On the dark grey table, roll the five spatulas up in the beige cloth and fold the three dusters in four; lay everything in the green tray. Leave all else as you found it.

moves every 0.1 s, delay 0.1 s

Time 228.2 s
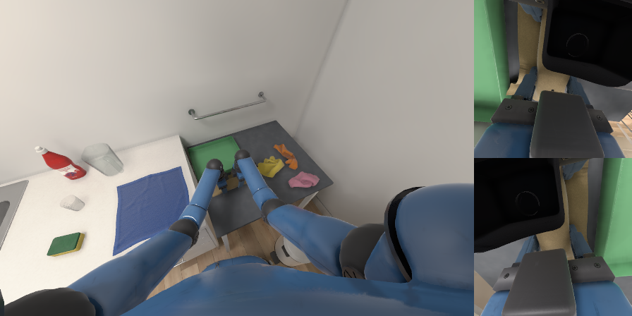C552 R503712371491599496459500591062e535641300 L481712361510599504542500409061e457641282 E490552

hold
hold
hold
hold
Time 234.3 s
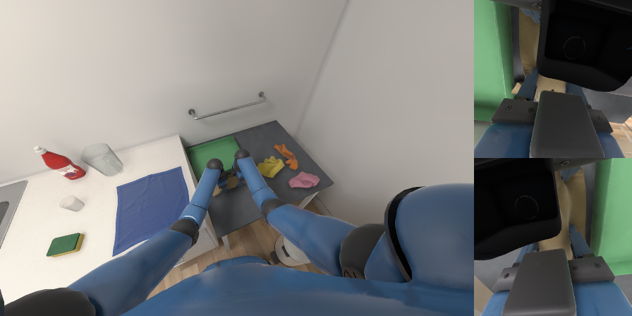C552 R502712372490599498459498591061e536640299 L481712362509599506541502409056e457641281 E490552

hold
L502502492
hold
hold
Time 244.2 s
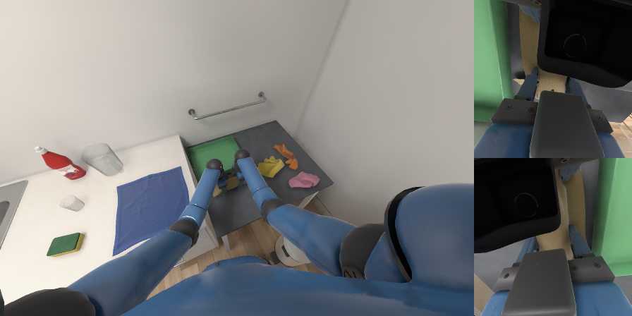C552 R502712372490599497458499591061e535640300 L481712362510599505541501409055e457641281 E490552

R502496496 L501496497
R502493496 L501494497
R501490499 L501491499
R500491500 L500491500
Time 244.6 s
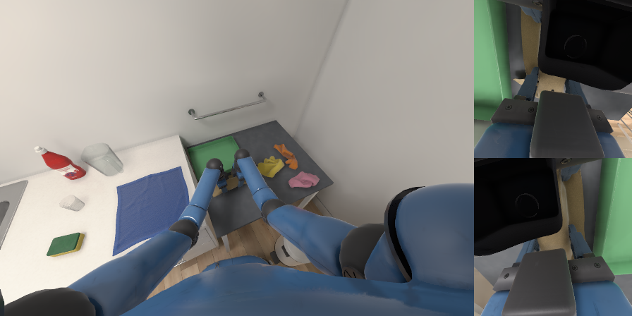C552 R503710371491599496458500591061e535641299 L481710361510599504541500409055e457642281 E490552

R500492501500500500497 L499491501500500500497
R500492501499500500496 L499492502500500500496
R500493500 L500494501
R500495500 L501494500
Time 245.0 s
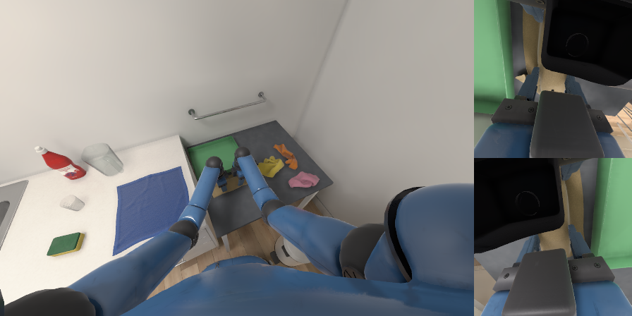C552 R503707371491599495458501591060e536641299 L481707361510599504541500409054e457642281 E490552

hold
R500499500500500500497 L500499499500500500497
hold
R500500500500500500497 L500500500500500500497
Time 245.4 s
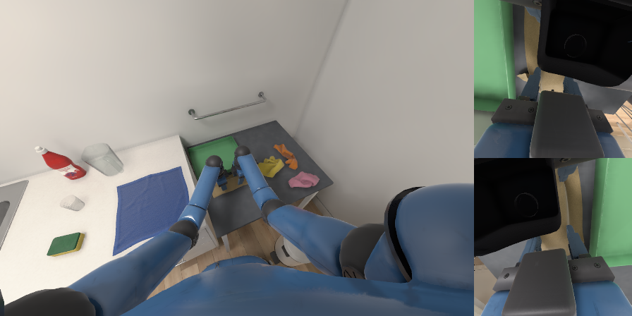C552 R503706372491599495458501591053e535641300 L481705362510599505541500409047e456642281 E490552

hold
R500500499500500500497 L500500500500500500497
hold
R500500500500500500497 L500499500500500500497
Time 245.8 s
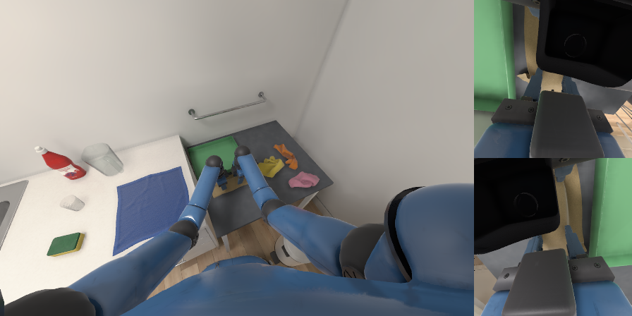C552 R503706371491599495458501591047e535641299 L481705361510599505541500409041e457642281 E490552

hold
R500499500500500500497 L500500500500500500497
hold
R500500500500500500497 L500500500500500500497
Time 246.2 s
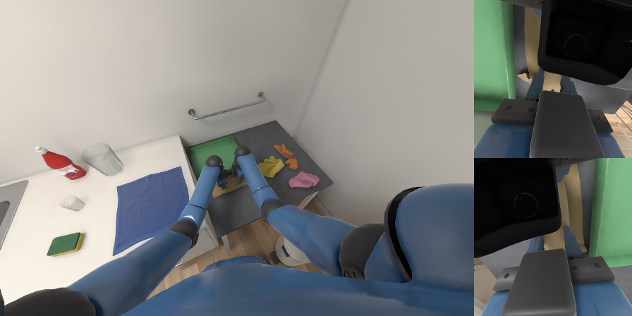C552 R503706371491599495458501591041e535641300 L481705362510599504541500409035e457642281 E490552

hold
R500500500500500500497 L500499499500500500497
hold
R500499499500500500497 L500500500500500500497
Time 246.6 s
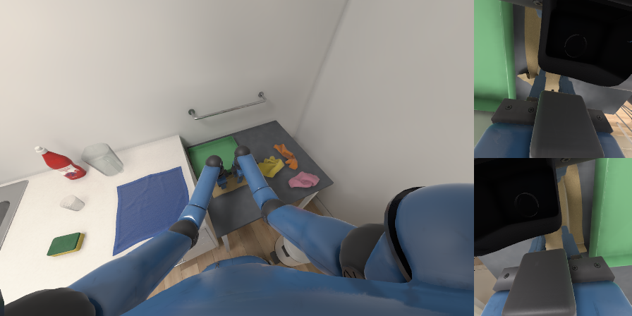C552 R503706371491599495458501591035e535641300 L481705362510599504541500409029e457642281 E490552

hold
R500500500500500500497 L500500500500500500497
hold
R500500500500500500497 L500499499500500500497
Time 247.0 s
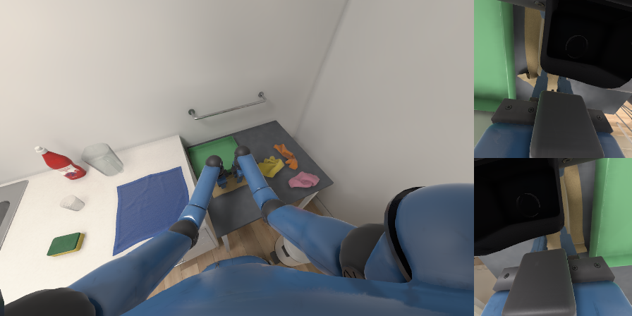C552 R503706371491599495458501591029e535641300 L481705362510599504541500409023e457642281 E490552

hold
R500499500500500500497 L500500500500500500497
hold
R500500500500500500497 L500500500500500500497
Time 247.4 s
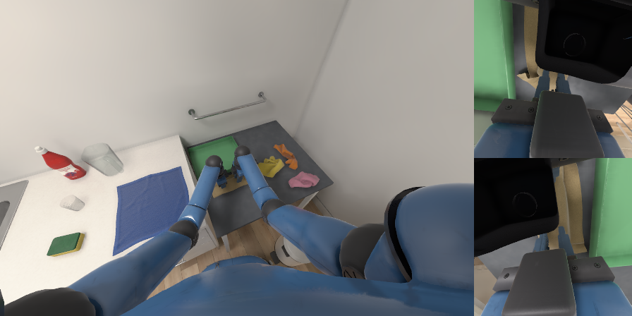C552 R503706371491599495458501591023e535641300 L481705361510599504542500409017e457642281 E490552

hold
R500499499500500500497
R502498500500500500540 L499499499500500501540
R505498502501500499540 L496497497499500503540
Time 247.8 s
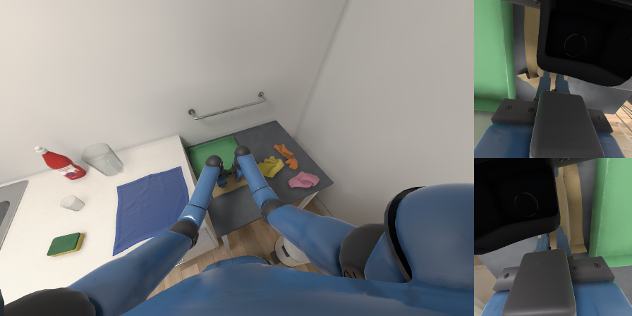C552 R503706371491599495458501591017e535641300 L481705361510599504542500409014e457642281 E490552

R509496504501500498540 L493495495498500505540
R513493505501501498540 L490494494496501507540
R516492506502501498540 L487494493495501509540
R518494506502500497540 L487494492496500510540
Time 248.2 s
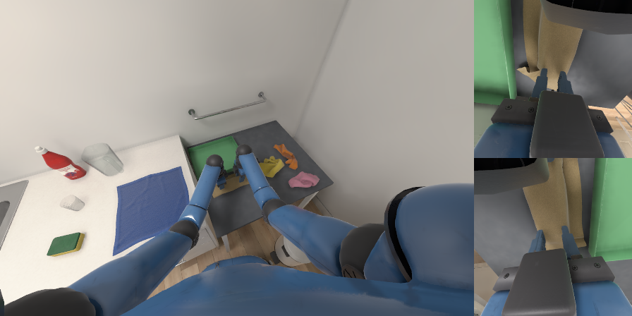C552 R506704373493600496459501591043e536641300 L478704360503600501541500409031e457641282 E490552

R517497506502500497533 L486497491496500510540
R517501507502500497500 L485501491495500510500
R516503507501500497500 L486502492495500510500
R512502505501500497500 L490502494497500508500
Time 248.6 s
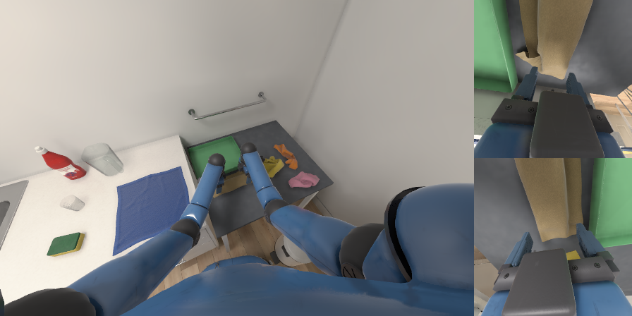C552 R514703376497600499459500591090e538641300 L471703356487599494541500409067e458641282 E490552

R508501503 L493501497498500505500
hold
R501500500
L500500499
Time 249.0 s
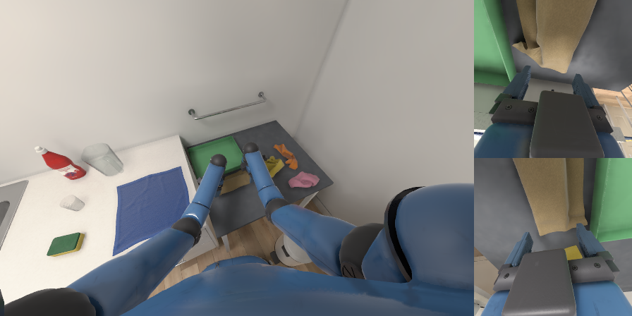C552 R518703377500600500459500591090e539641300 L468703354479597491541500409086e459640283 E490552

hold
L500501500
R500503500 L500503500
R500506500 L500506500
R500508500 L500508499
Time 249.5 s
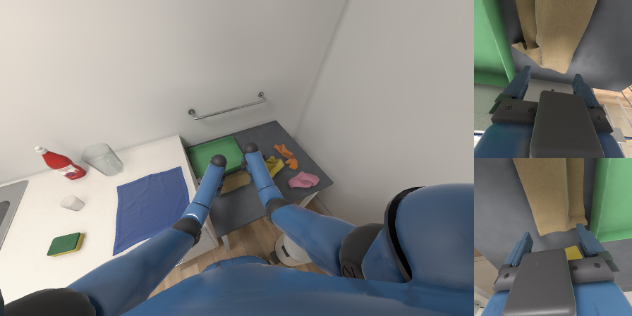C552 R518704377500600500459500591090e539641300 L468704354479597491541500409086e459640283 E490552

R500510500 L500509499
R500511500 L500510499
R500510500 L501510500
R500510501 L501510500
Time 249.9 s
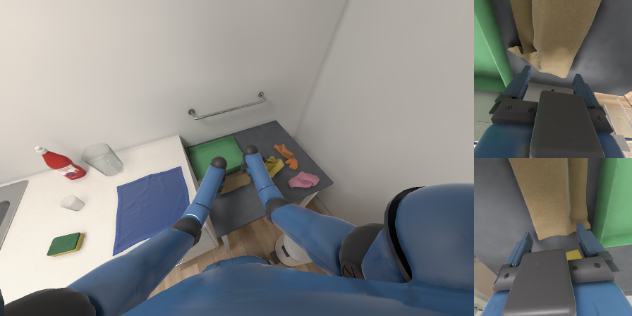C552 R518708377500600500459500591090e539641301 L468708354479597491541500409086e459640283 E490552

R500509500 L500509499
R500507500 L500507499
R500505500500501500500 L500504500
L500502500
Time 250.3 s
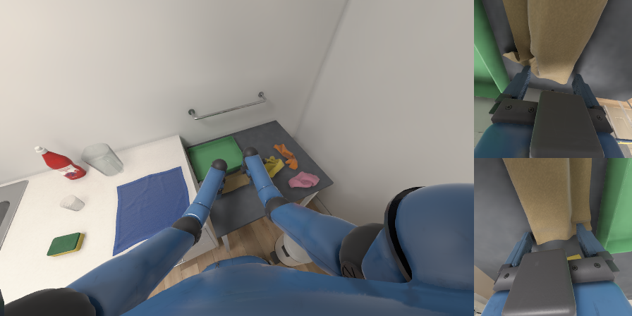C552 R518712378500600500459500591090e539640302 L468712354479597491541500409086e459640284 E490552

hold
hold
hold
R500500500500500500497 L500500500500501500497
R500500500500500500496 L500500500500501500496
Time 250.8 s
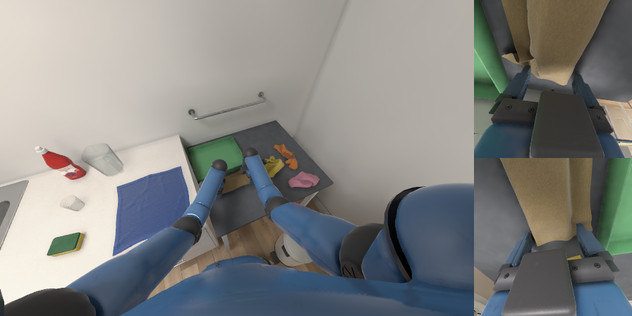C552 R518713378500600500460500592090e539640302 L468712354479597491541500409086e459640284 E490552

hold
L500500499500500500497
hold
R500499499500500500497 L500500500500500500497
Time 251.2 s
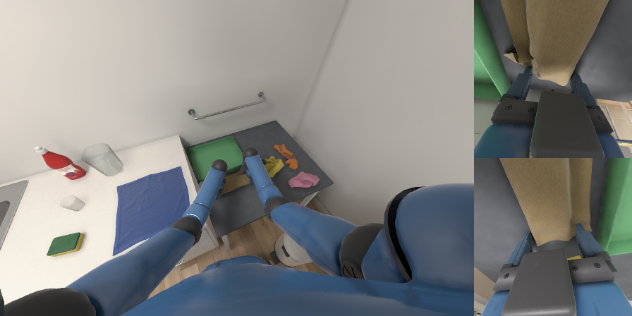C552 R518713378500600500460500592086e539640302 L468713354479597491540501408079e459640284 E490552

hold
R500500500500500500497 L500500500499500499497
hold
R500500500500500500497 L500500500500500500497
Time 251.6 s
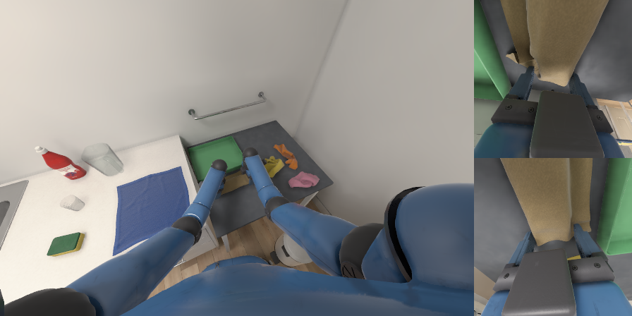C552 R518713378500600500460500592080e539640302 L468712354480598491540500408073e459640284 E490552

hold
R500499500500500500497 L500500499500500500497
hold
R500500500500500500497 L500500500500500500497
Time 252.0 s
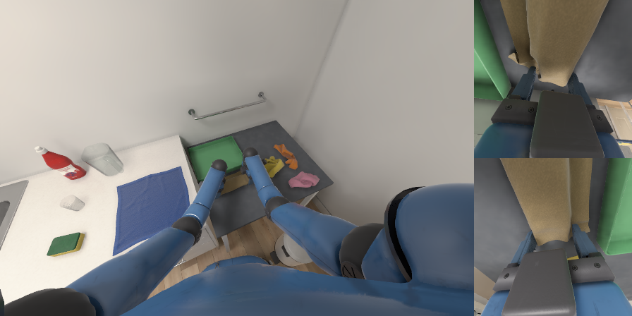C552 R518713378500600500460500592074e539640302 L468712354480598491540500408067e459640284 E490552

hold
R500500500500500500497 L500500500500500500497
hold
R500499500500500500497 L500500499500500500497
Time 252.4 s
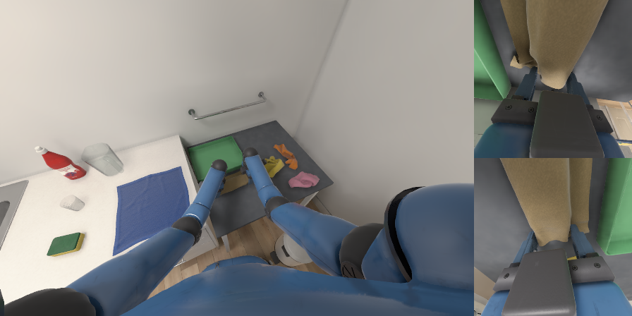C552 R518713378500600500460500592068e539640302 L468712354480598491540500408061e459640284 E490552

hold
R500500499500500500497 L500500500500500500497
hold
R500500500500500500497 L500500500500500500497
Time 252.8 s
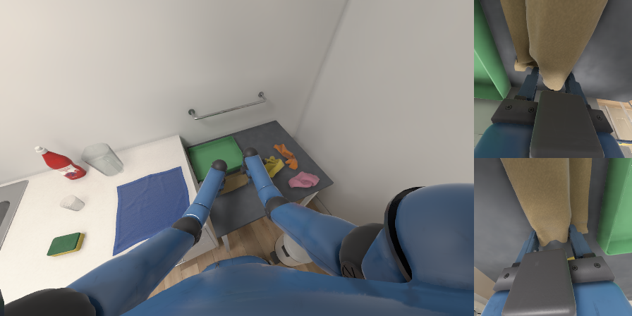C552 R518713378500600500460500592062e539640302 L468712354480598491540500408055e459640283 E490552

hold
R500500500500500500497 L500500500499500500497
hold
R500500500500500500497 L499500499500500500497
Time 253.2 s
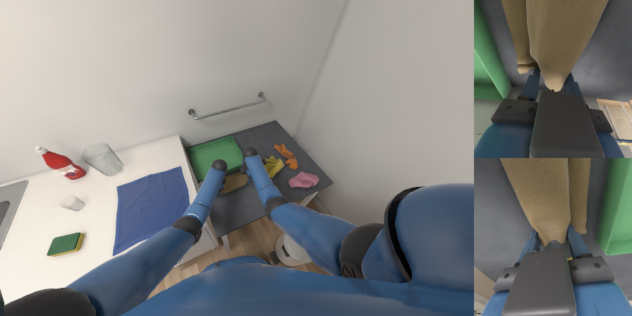C552 R518713378500600500460500592056e539640302 L468712354480597491540500408049e459640284 E490552

hold
R500499500500500500497 L500500500500500500497
hold
R500500500500500500497 L500500500500500500497
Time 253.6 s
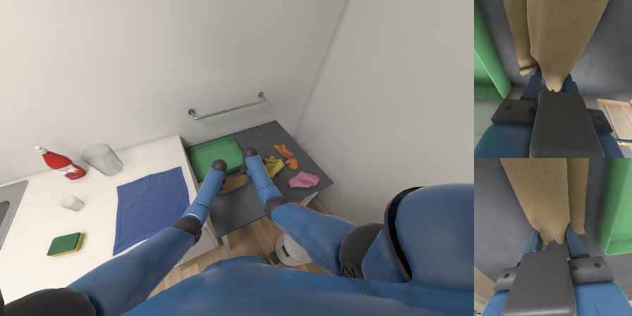C552 R518713378500600500460500592050e539640302 L468712354480597491540500408043e459640284 E490552

hold
R500499500500500500497 L500500500500500500497
hold
R500500499500500500497 L500500499500500500497
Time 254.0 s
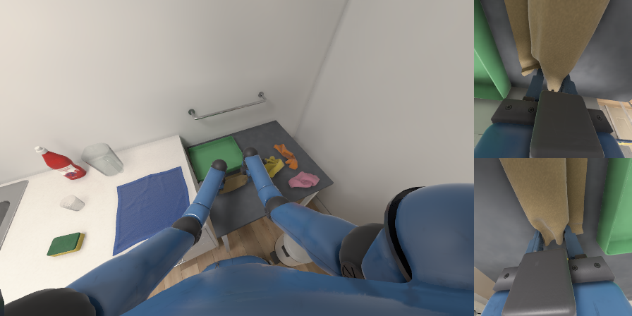C552 R518713378500600500460500592044e539640302 L468712354480597491540500408037e459640284 E490552

hold
R500500500500500500497 L500500500500500500497
hold
R500500500500500500497 L500500500500500500497
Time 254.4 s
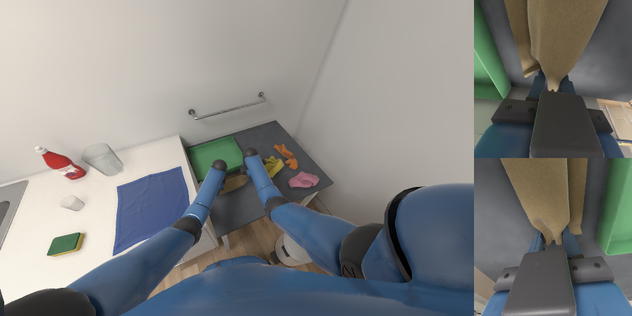C552 R518713378500600500460500592038e539640302 L468712354480598491540500408031e459640284 E490552

hold
R500500500500500500497 L500500500500500500497
hold
R500499500500500500497 L500500499500500500497
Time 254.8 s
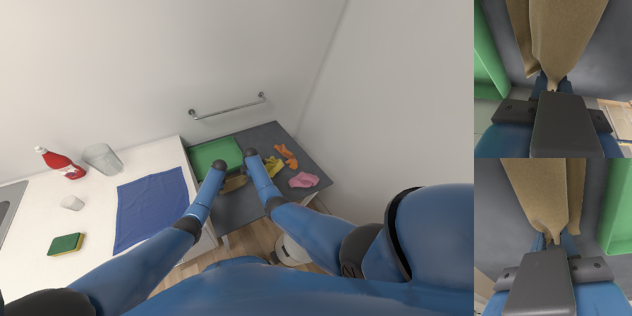C552 R518713378500600500460500592032e539640302 L468712354480598491540500408025e459640284 E490552

hold
R500500500500500500497 L500500500500500500497
hold
R500500500500500500497 L500500500500500500497
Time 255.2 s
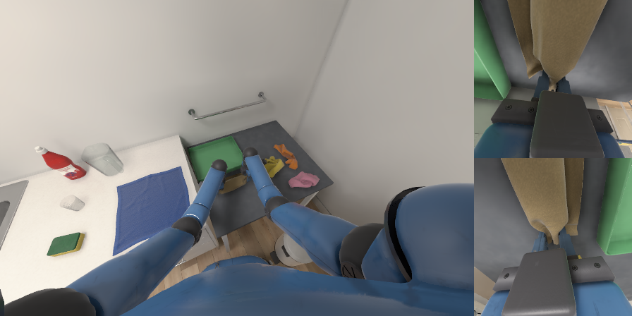C552 R518713378500600500460500592027e539640302 L468712354480598491540500408019e459640283 E490552

hold
R500499500500500500497 L500500500500500500497
hold
R500500499500500500497 L500500499500500500497
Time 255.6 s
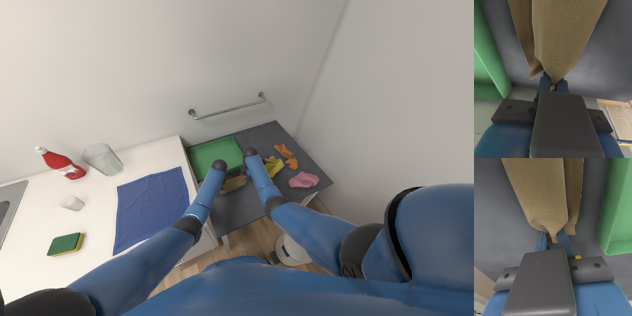C552 R518713378500600500460500592021e539640302 L468712354480598491540500408013e459640284 E490552

hold
R500500500500500500497 L500501500499500500497
hold
R500500500500500500497
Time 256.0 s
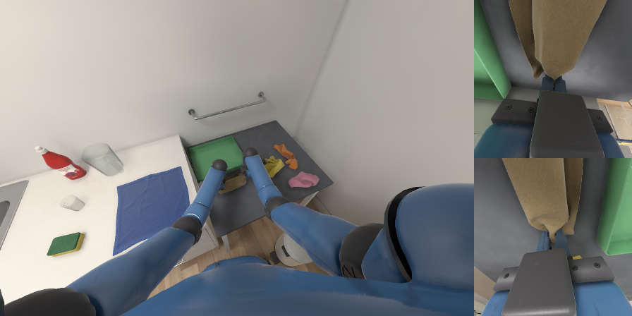C552 R518713378500600500460500592015e539640302 L468712354480597491540500408007e459640284 E490552

hold
R500500500500500500497
hold
R500500500500500500497
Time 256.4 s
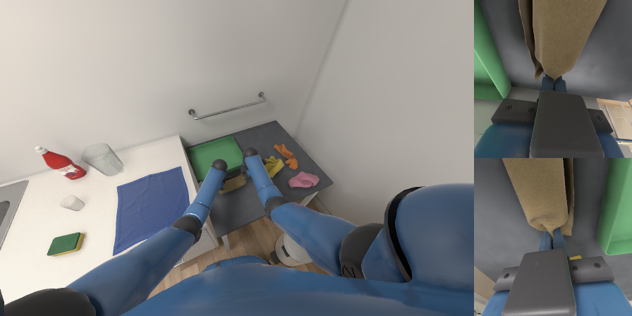C552 R518713378500600500460500592008e539640302 L468712354480597491540500408007e459640284 E490552

hold
hold
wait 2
R500500500500500499509
hold
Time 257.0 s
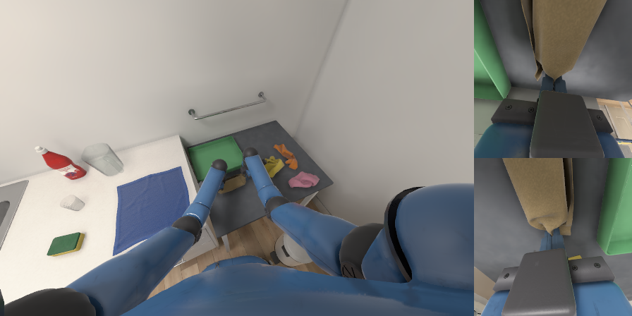C552 R518713378500600500460500592005e539640302 L468712354480597491540500408007e459640284 E490552

hold
hold
hold
hold
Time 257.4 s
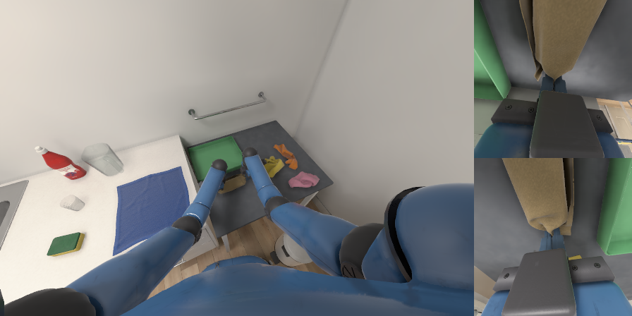C552 R518713378501600500460500592005e539640302 L468712354480597491540500408007e459640284 E490552

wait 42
R500500500500500500505 L500500499500500500497
hold
L499501500
L499501500500500500505
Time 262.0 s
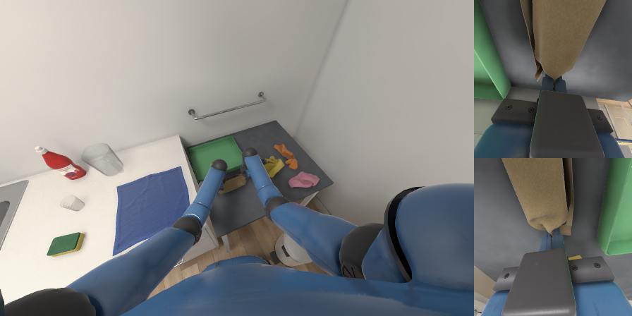C552 R518713378500600500460501592005e539640302 L468712354480597491540500408007e459640284 E490552

hold
L500500500
R500499500
R500498500 L500498500
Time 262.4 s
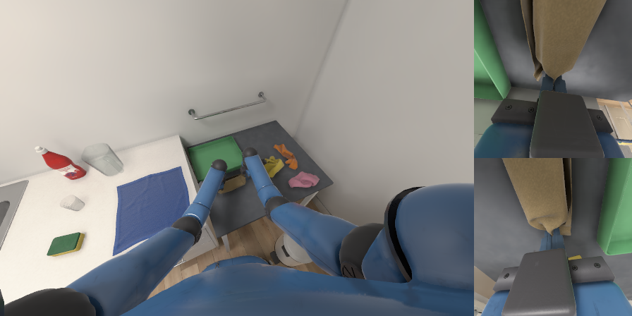C552 R518713378500600500460500592005e539640302 L468712354480598491540500408006e459640284 E490552

R500496500 L500496500
R500494500 L500495500
R500493500 L500493499
R500492500 L500492499
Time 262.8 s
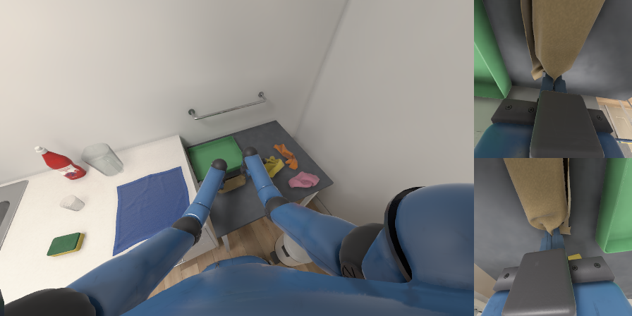C552 R518711378500600500460500592005e539640302 L468711354480597491540500408006e459640284 E490552

R500492500 L500492500
R500492499 L500491500
R500492500 L500492500
R500492500 L500493500
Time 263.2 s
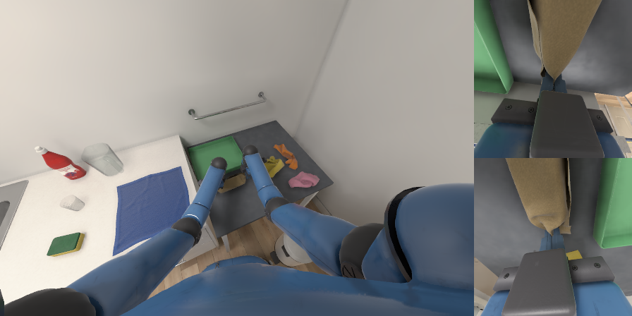C552 R518708378500600500460500592005e539641301 L468708354480598491540500408006e459640283 E490552

R500494500 L500494500
R500496500 L500496500
L500498500
hold
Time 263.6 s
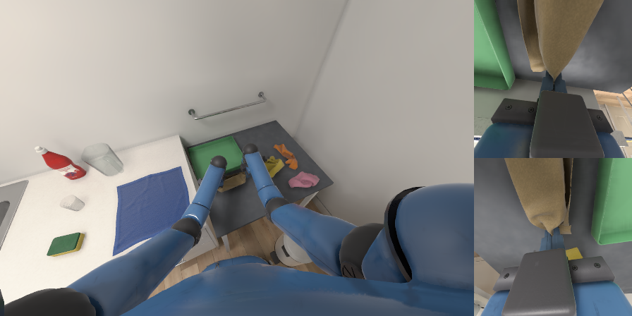C552 R518706378501600500460501592005e539641301 L468705354480597491540500408006e459641283 E490552

hold
hold
hold
hold
